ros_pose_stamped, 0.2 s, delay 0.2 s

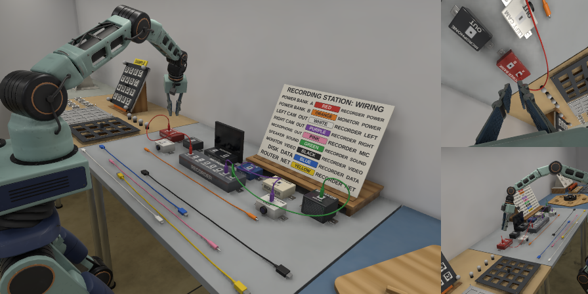R 651 399 142, 15 37 -92, -91 41 2, 19. Base. Camera -103 -822 533, 61 70 -37, 76 -64 3
pose: {position: {x: 0.6515, y: 0.3990, z: 0.1418}, orientation: {x: -0.530, y: 0.824, z: 0.116, w: 0.165}}
gripper: {position: 0.0187}
base: {forward: 0.0000, left: 0.0000, turn_left: 0.000}

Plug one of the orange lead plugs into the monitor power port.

pose: {position: {x: 0.6360, y: 0.3896, z: 0.1728}, orientation: {x: -0.343, y: 0.934, z: 0.044, w: 0.083}}
gripper: {position: 0.0605}
